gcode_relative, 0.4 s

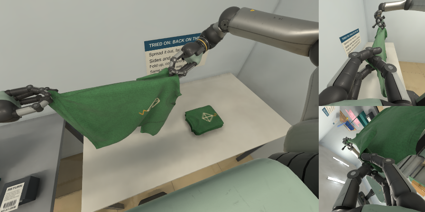R 517 -202 549, -29 88 -39, -50 -48 -72, 0, tips 0 6 141, 23 -14 139, 0 17 152, -23 -14 139. L 513 217 554, 23 -97 -10, -97 -21 -15, 0, tips 0 -5 142, 23 13 139, 0 -17 152, -23 13 140. Base. Head -18 50. Camera 128 -24 856, 61 -20 -77, -31 -95 0

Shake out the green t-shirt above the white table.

T1 G91 G1 X-2.7 Y-0.6 Z0.8 A0.0 B0.0 C0.0 S0.2
T2 G91 G1 X-2.7 Y-0.7 Z1.1
M100 (base) 21.4 1.7 0.3
